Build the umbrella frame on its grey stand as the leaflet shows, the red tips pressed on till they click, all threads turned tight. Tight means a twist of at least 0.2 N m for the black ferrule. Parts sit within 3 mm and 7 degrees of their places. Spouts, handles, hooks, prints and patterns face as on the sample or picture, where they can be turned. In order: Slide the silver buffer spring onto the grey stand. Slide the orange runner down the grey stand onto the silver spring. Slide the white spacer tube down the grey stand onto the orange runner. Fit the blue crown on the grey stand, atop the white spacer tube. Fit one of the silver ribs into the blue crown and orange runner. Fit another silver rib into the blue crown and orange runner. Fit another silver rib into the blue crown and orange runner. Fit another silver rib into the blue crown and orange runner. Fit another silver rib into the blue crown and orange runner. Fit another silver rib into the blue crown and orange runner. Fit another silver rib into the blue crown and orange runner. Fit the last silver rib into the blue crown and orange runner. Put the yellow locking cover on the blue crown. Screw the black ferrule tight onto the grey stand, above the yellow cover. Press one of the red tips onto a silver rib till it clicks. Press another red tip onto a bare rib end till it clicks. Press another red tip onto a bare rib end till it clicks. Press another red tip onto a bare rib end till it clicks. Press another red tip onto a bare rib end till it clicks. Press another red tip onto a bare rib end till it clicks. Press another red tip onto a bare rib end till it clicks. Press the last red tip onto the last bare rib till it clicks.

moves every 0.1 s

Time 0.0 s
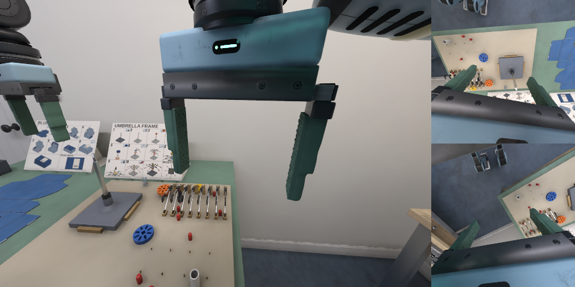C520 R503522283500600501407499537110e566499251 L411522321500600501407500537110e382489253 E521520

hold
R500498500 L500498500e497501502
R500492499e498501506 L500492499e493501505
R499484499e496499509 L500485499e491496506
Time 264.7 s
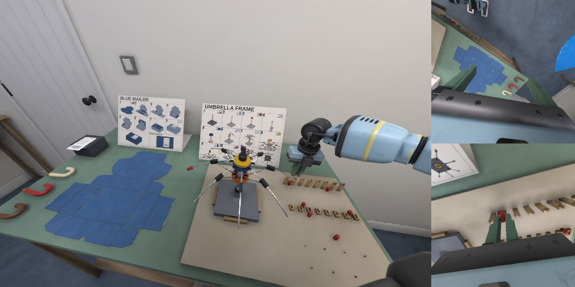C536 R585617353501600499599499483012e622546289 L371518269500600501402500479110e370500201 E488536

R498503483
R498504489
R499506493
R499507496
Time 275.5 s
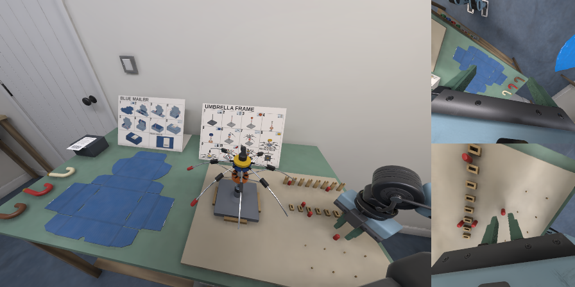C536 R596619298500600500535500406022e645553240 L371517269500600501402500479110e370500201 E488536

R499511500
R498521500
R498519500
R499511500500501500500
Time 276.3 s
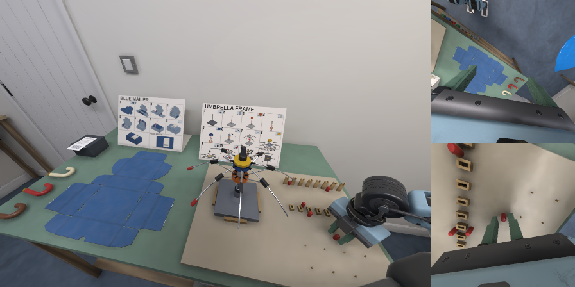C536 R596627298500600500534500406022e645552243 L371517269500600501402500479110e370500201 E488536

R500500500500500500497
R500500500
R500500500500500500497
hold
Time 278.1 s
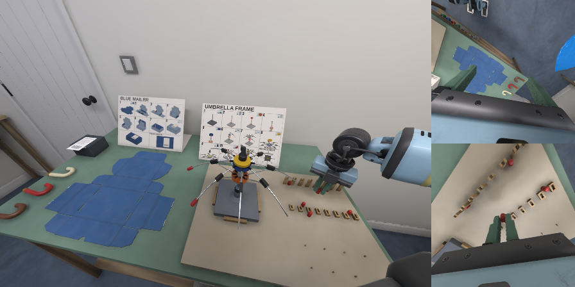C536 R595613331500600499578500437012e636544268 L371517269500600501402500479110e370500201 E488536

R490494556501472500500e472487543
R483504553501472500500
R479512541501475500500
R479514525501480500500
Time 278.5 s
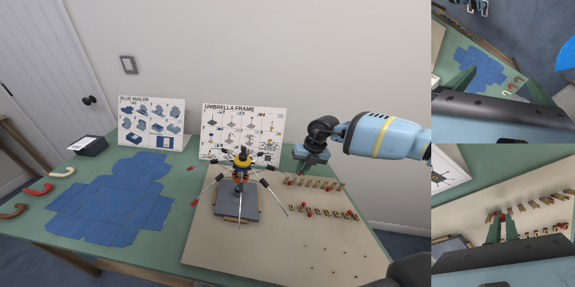C536 R588615354500600500597500477012e623541287 L371518269500600501402500479110e371500201 E488536

R486510503501489500500
R494504487501496500500
R498502483
R498502486
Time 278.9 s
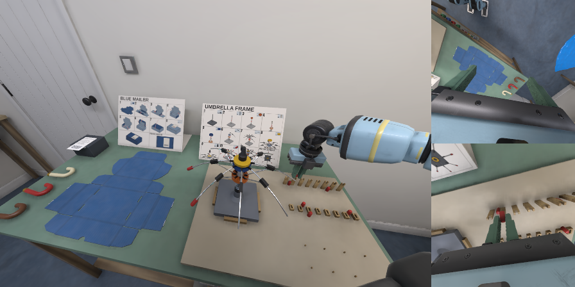C536 R585617351500600501599500484012e623542287 L371517269500600501402500479110e370500202 E488536

R499504490
R500505493
R500507496
R500509498
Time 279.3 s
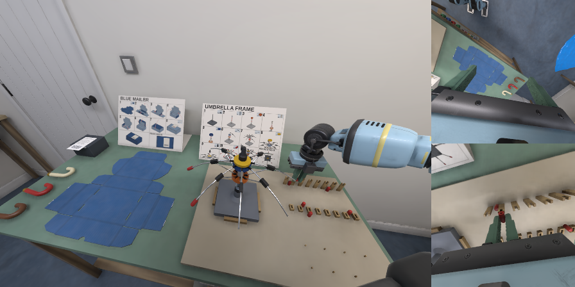C536 R584618348500600501599500484012e625543286 L371518269500600501402500479110e370500202 E488536

hold
R501503500
hold
hold
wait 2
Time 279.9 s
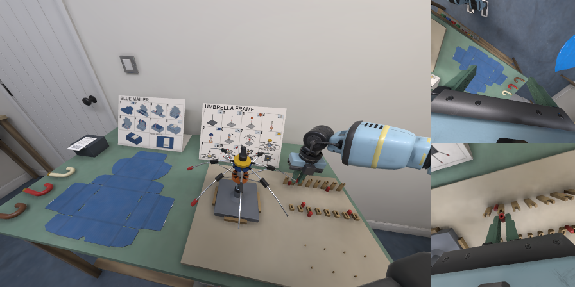C536 R584620348500600501599500484012e624543286 L371518269500600501402500479110e370500202 E488536

hold
hold
hold
R500488499500500500494
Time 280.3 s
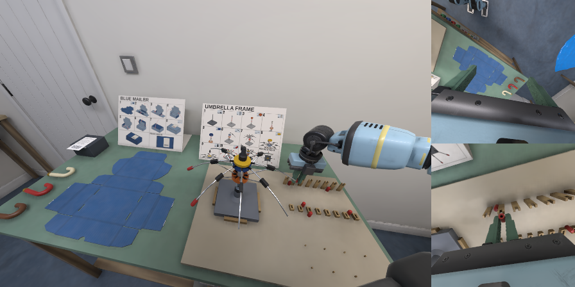C536 R584620348500600500599500484012e624543286 L371518269500600501402500479110e371500201 E488536

R499475495500500500494
R493469486500500500494e506488492
R487470476
R481468466499500499500
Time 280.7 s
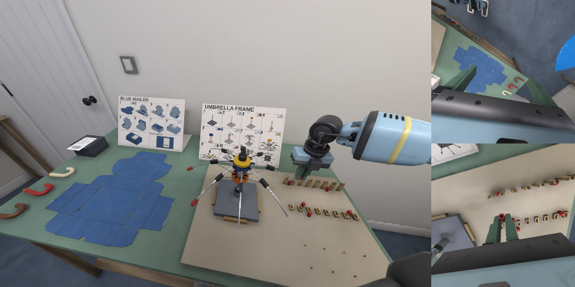C536 R580606340500600501599500483011e627539282 L371518270500600501402500479110e370500202 E488536

R477467460
R475466458
R475467457
R473469457
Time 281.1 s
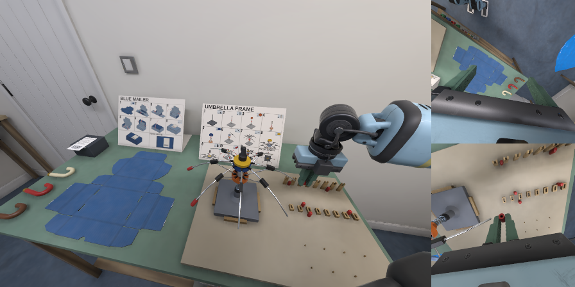C536 R569592322500600501599500483011e631536277 L371518270500600501402500479110e370500202 E488536

R470472458e496485501
R464478459
R459486459498500500500
R455496462
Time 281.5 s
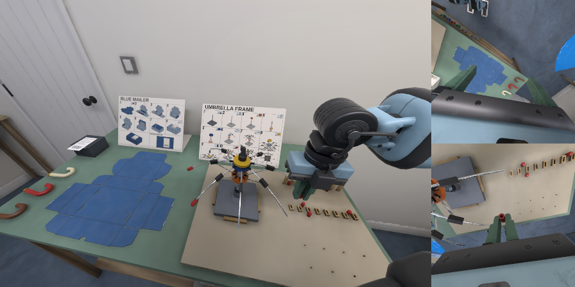C536 R552584304500600500599500483011e627530280 L371518270500600501402500479110e370500202 E488536

R452504466e468481529
R450513470e458481533
R449519474
R448522476
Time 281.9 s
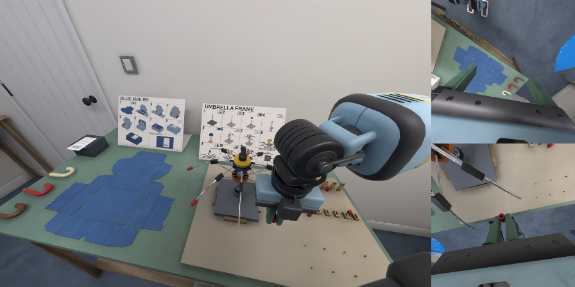C536 R534588293501600499599499484011e609522294 L371518269500600501402500479110e370500202 E488536

R450523477499501501500
R456521480
R464517486
R479511496e475502509
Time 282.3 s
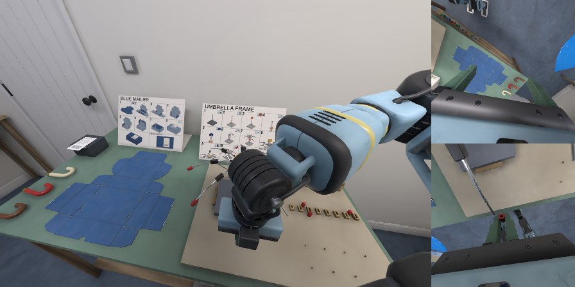C536 R514597285500600499599500483011e586522306 L371518269500600501402500479110e371500201 E488536

R492506505e492500502
R498503506
hold
R500499501
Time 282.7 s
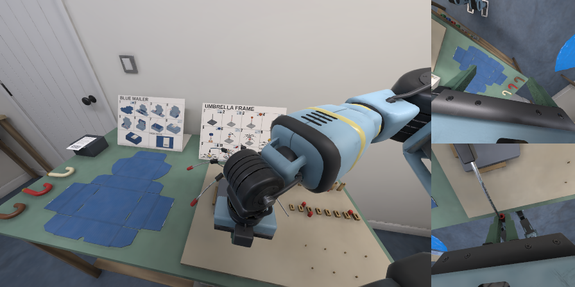C536 R513598286499600499598500483011e584522306 L371517269500600501402500479110e371499201 E488536

hold
hold
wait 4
R498498499
R497497499500499499500
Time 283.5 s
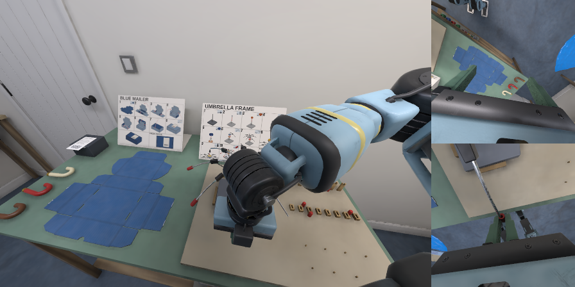C536 R512597286500600499599500483011e584522306 L371517269500600501402500479110e371500201 E488536

R498498499
hold
hold
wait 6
R500497502501500501500
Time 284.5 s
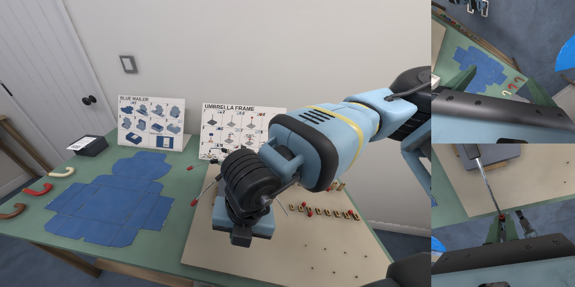C536 R512597286500600499599499484011e583521306 L371517269500600501402500479110e371500201 E488536

R501495504
R501495504
R500496504500501500500
R499496505
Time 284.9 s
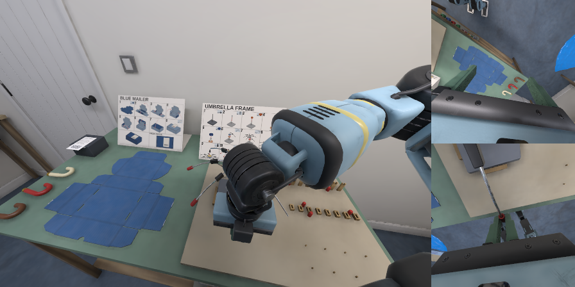C536 R512595287500600499599500483011e584521306 L371517269500600501402500479110e371500201 E488536

R499497505
R500498505
hold
R500499503
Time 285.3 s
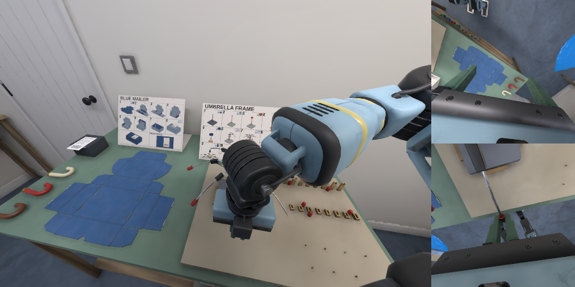C536 R512594288500600499599500483011e585521306 L371517269500600501402500479110e371500202 E488536

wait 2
R500498504
R500498505
R500498506
hold
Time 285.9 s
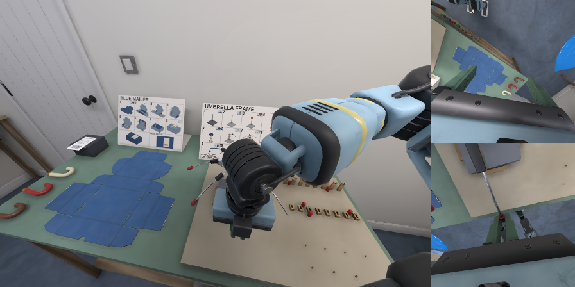C536 R512594288500600498599500483011e585521306 L371517269500600501402500479110e371500202 E488536

hold
R501498506
R501497507
hold
hold
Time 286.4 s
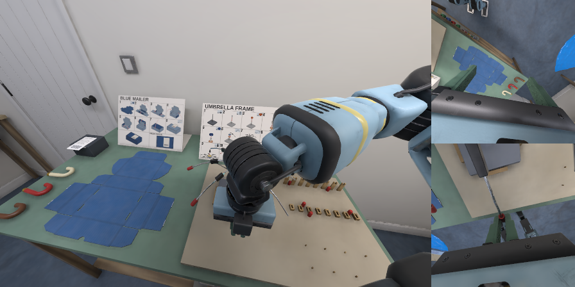C536 R512594289500600498599500483011e586521306 L371517269500600501402500479110e371500202 E488536

hold
R500498505
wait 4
R500498506
hold
hold
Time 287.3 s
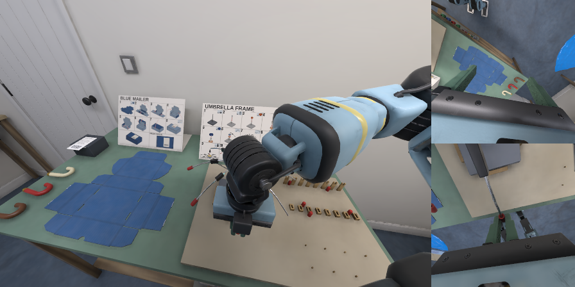C536 R512593289500600498599500483011e586521306 L371517269500600501402500479110e371500202 E488536

R501498506
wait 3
R500499505
R500501504
R499502503
